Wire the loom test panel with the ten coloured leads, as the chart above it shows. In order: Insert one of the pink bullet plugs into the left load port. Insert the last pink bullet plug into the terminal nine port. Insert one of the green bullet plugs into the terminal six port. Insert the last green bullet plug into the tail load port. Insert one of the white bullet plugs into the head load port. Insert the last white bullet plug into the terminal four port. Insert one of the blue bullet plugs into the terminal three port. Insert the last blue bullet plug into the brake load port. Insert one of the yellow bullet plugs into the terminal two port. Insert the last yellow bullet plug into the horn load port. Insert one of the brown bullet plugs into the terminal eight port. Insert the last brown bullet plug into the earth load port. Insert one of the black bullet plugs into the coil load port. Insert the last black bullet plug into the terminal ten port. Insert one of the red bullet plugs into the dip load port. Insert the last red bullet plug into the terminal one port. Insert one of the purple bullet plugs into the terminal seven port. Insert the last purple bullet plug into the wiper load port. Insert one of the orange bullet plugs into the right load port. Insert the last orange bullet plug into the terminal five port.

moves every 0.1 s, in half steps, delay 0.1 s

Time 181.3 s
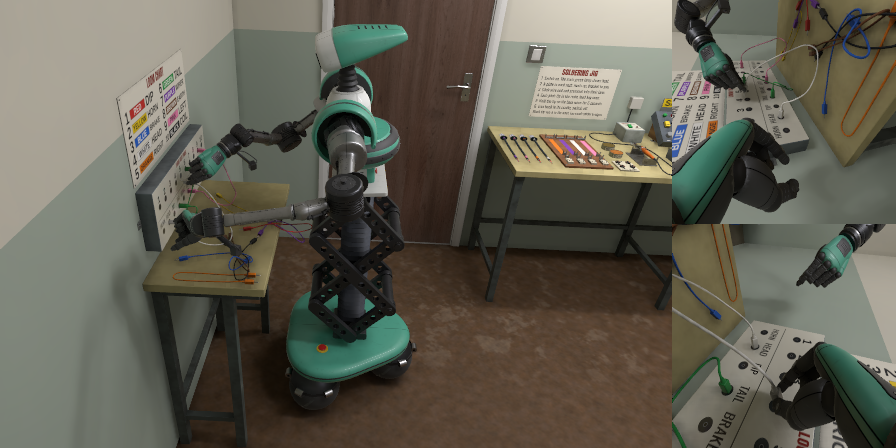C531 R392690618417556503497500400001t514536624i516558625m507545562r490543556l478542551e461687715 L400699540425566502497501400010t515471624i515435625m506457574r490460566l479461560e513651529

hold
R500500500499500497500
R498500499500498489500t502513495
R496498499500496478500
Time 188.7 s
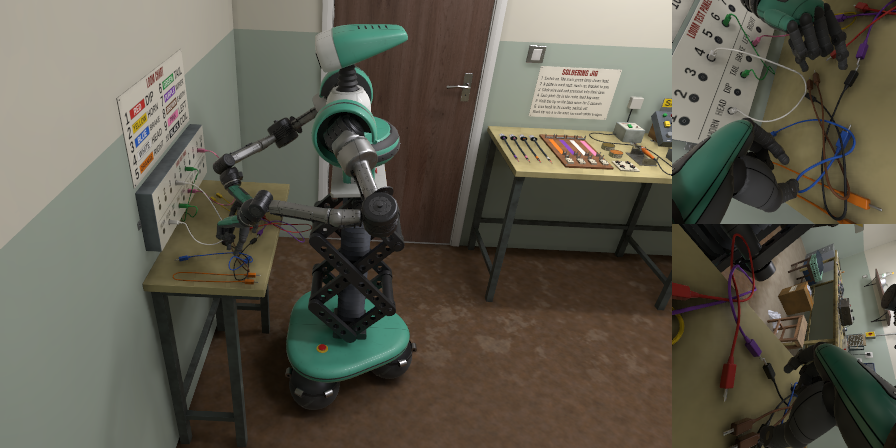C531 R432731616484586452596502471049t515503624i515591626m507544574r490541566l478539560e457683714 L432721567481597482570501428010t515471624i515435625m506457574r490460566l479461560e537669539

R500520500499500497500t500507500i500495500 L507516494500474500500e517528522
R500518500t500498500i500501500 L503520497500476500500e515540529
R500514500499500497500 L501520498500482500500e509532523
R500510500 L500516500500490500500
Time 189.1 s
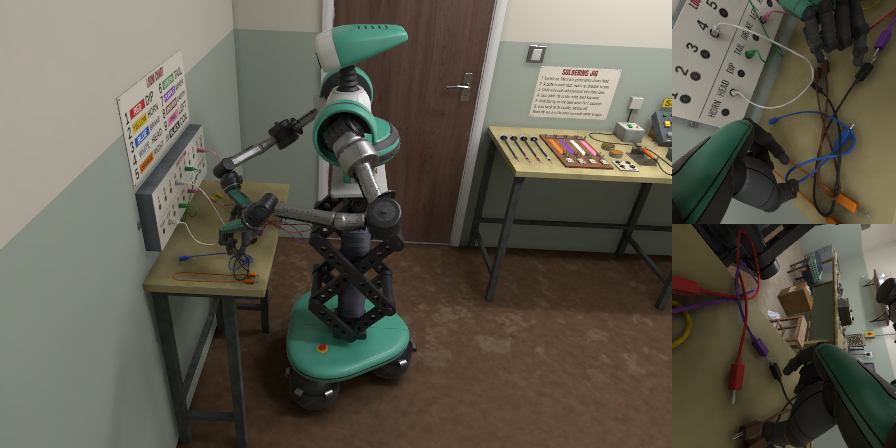C531 R432734616485586452596501471044t515507624i515588626m507544574r490541566l478539560e458684713 L433724566484597479582501442010t515471624i515435625m506457574r490460566l479461560e540674543

L500510500
R500500500 L500502500
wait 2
R500502500
R500506500
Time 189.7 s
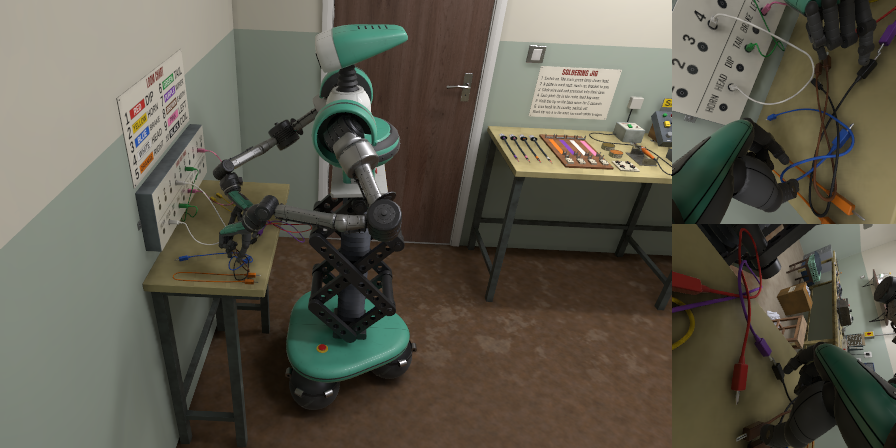C531 R432736616485586452596500471048t515504624i515590626m507544574r490541566l478539560e458684712 L433726566485597479583501445010t515471624i515435625m506457574r490460566l479461560e541676545

R500510500
R500510500
R500510500
R502510501
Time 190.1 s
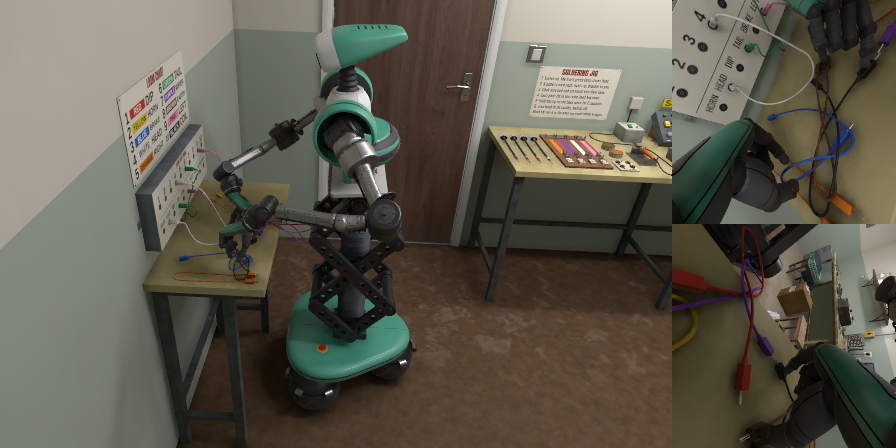C531 R432737616486586452596500471048t515504624i515590626m507544574r490541566l478539560e459685712 L433726566485597479583501445010t515471624i515435625m506457574r490460566l479461560e541676545

R500510500
hold
hold
Rt503501500
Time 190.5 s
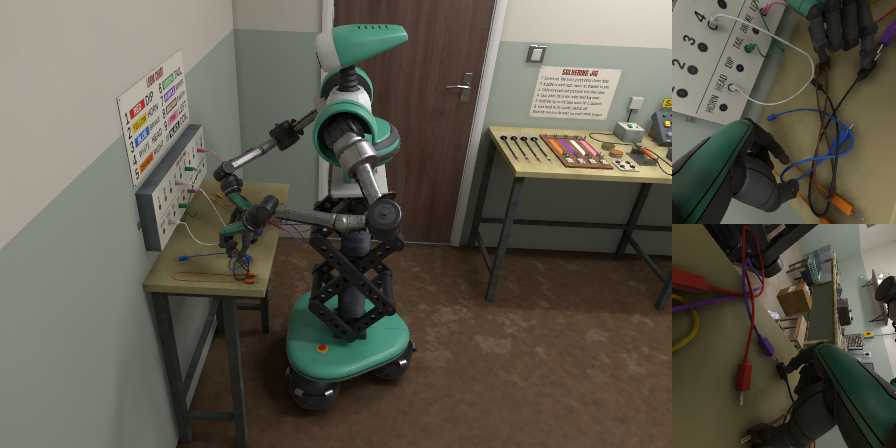C531 R432737616486586451596500471049t513503624i514592625m507544574r490541566l478539560e459685712 L433726566485597479583501445010t515471624i515435625m506457574r490460566l479461560e541676545

R500510500i502497500 Lt500497500i500503500
Lt500495500i500505500
hold
Rt503501501i502497501 Lt500495500i500505500
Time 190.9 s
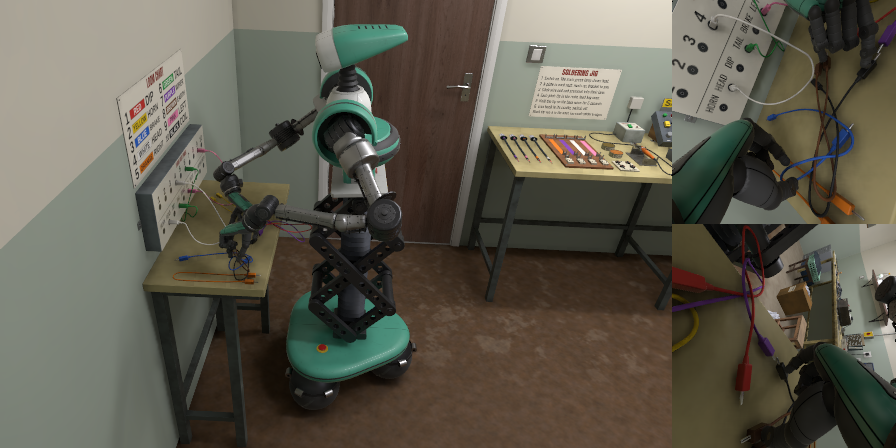C531 R432737616486586451596500471049t514503624i514591625m507544574r490541566l478539560e459685712 L433726566485597479583501445005t515468624i515438626m506456575r490460566l479461560e541676545

Rt504502501i503496501 Lt500496500i501505500
Lt500496500i501505500
Lt500496500i501506500
Rt504502500 Lt500496500i500505500
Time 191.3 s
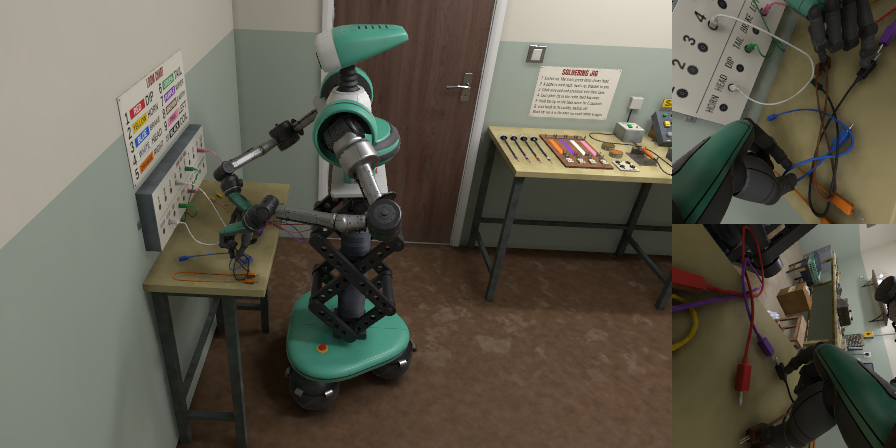C531 R432737616486586451596500471048t514503625i515590625m507544574r490541566l478539560e459685712 L434726566485597479583501445000t515463624i516444626m506456575r490460566l479461560e541676545

Lt500495500i501506499
R499510502 Lt500494500i501507499
Lt500493499
Rt504502500 Lt500494499i500505498
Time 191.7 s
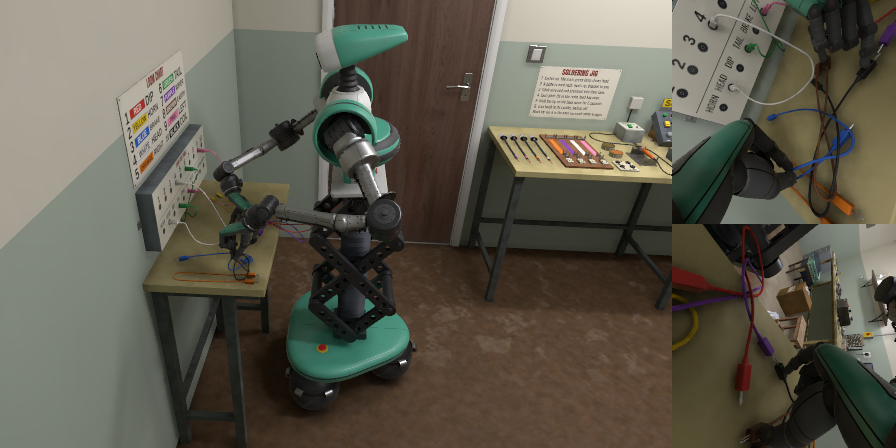C531 R432737616486586451596499471048t514503624i515590625m507544574r490541566l478539560e459685712 L433726566485597479583501445000t515461625i517447626m506456575r490460566l479461560e541676545

Rt505502500 Lt501490497i501509497m500500499r500500499l500500499
Lt501487495i502512496m501500497r500500498l500500498
Rt505502501 Lt501492497i501506498m500500498r500500499l500500499
Lt500501499i499496500m501500500
Lt500507499i499490500m500500502r500500502l500500501
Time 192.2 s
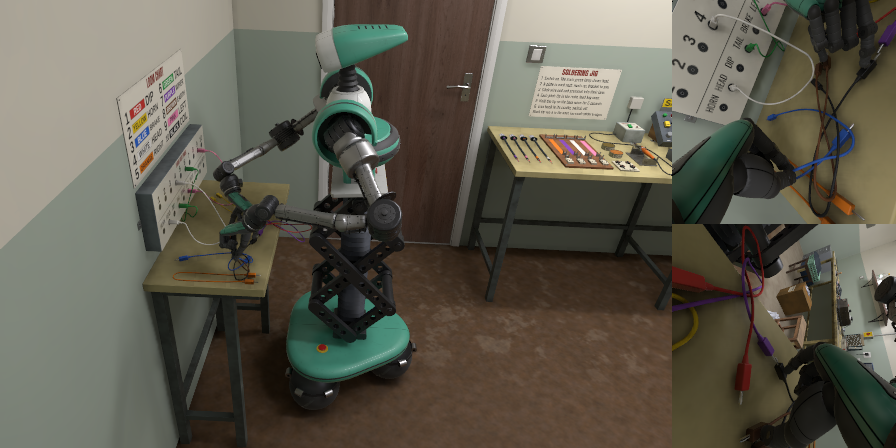C531 R432737616486586451596500471048t515503624i515590625m507544574r490541566l478539560e459685712 L433726566485597479583501445000t515460625i517450625m506456572r490460565l479461558e541676545

Lt500507499i499487500
Lt500506499i499488498
Lt500503500i499494500
Rt505502500 Li499499500
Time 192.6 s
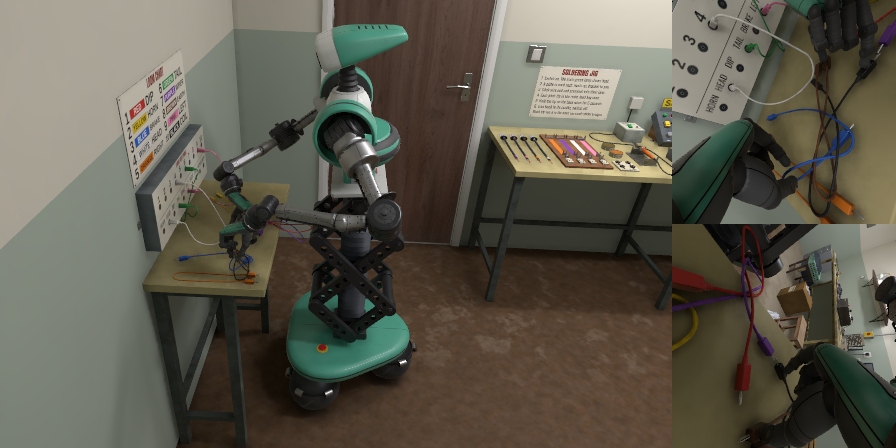C531 R432737616485586451596500471048t515504625i515590625m507544574r490541566l478539560e459685712 L433726566485597479583501445006t515468624i516438624m506456574r490460566l479461559e541676545

hold
Ri502498501 Li500502500
hold
L496502500
Ri502498500 L493504502
L496508500
